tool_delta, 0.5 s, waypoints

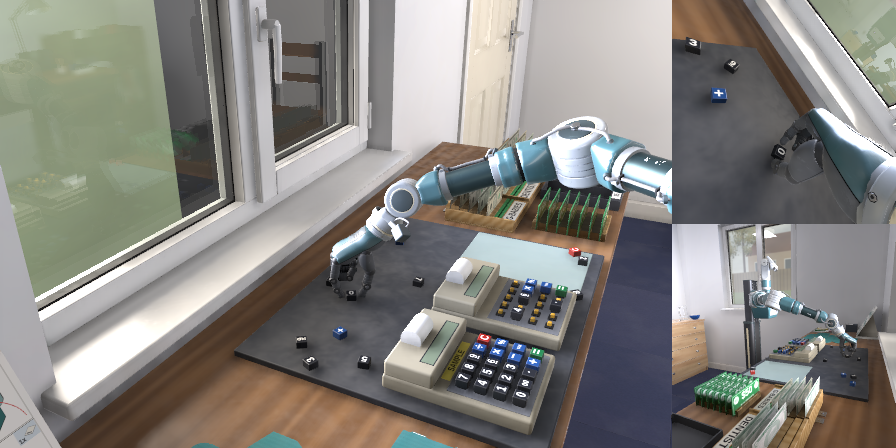R 22 631 1053, 0 100 0, -100 0 -2, 14, tips 15 26 124, 16 67 125, 6 43 74, -10 41 66, -21 39 60. Base. Camera 1413, -1 42 91, 100 1 0

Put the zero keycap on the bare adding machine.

R500500500500500500493t500504499i500495500m500500500r500500500l500500500
